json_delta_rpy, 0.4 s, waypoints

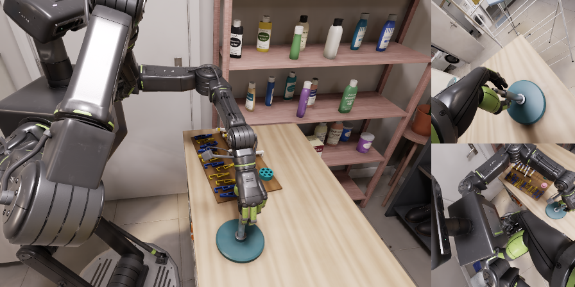R 172 -92 528, -82 1 -57, 42 68 -60, 49, tips 15 15 124, 21 79 125, 4 79 125, -12 80 122, -27 82 110. L 512 -71 131, 1 1 -100, -37 93 1, 27, tips 15 -26 124, 23 -68 126, 6 -68 126, -10 -41 64, -22 -40 57. Base. Camera 488 -596 759, -9 80 -59, 99 13 2

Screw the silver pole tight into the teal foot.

{"right": {"position": {"x": 0.2, "y": 0.4, "z": 0.1}, "grip": 0.52, "thumb": {"thumb_x": 0.0, "thumb_y": -0.3, "thumb_z": 0.0}, "index": {"index_x": 0.0, "index_y": 0.2, "index_z": -0.1}, "middle": {"middle_x": 0.0, "middle_y": 0.1, "middle_z": 0.1}, "ring": {"ring_x": 0.0, "ring_y": -0.1, "ring_z": 0.0}, "little": {"little_x": 0.2, "little_y": -0.1, "little_z": 0.1}}, "left": {"position": {"x": -0.2, "y": 0.4, "z": -0.6}, "rotation": {"roll": -0.4, "pitch": -0.3, "yaw": 35.6}, "thumb": {"thumb_x": 0.0, "thumb_y": -0.1, "thumb_z": 0.0}, "index": {"index_x": 0.6, "index_y": -0.6, "index_z": 0.0}, "middle": {"middle_x": 0.0, "middle_y": -0.6, "middle_z": 0.1}, "ring": {"ring_x": 0.0, "ring_y": 1.1, "ring_z": 2.1}, "little": {"little_x": 0.0, "little_y": -0.1, "little_z": 1.3}}}
